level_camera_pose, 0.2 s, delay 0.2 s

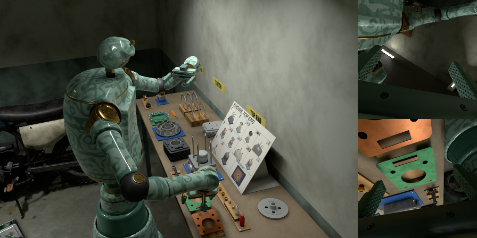R 21 912 1070, -19 86 48, -97 -7 -24, 110. L -43 539 1465, -41 10 -91, 91 4 -40, 110. Base. Camera 976, -3 45 89, 100 6 0
R505728517481586548403493476110 L489635616459510409591504460110 B500500500

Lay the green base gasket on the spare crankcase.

R509733516489592538403499475110
